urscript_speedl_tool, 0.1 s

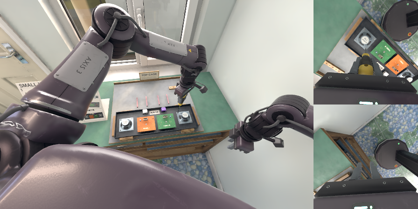R 342 556 165, 0 100 1, -37 0 -93, 25. L 142 538 409, 0 100 0, -72 0 -70, 31. Base. Head 22 55. Camera 733, 0 82 57, 100 0 0

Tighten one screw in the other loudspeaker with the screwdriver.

speedl(in_tool([0.000, 0.000, 0.000, 0.00, 0.00, 0.00]), a=5) # right
rq_move(197) # right
speedl(in_tool([0.000, 0.000, 0.000, 0.02, -0.02, 2.04]), a=5) # left
rq_move(254) # left
set_base([0.000, 0.000, 0.00])
set_head([0.00, 0.00])
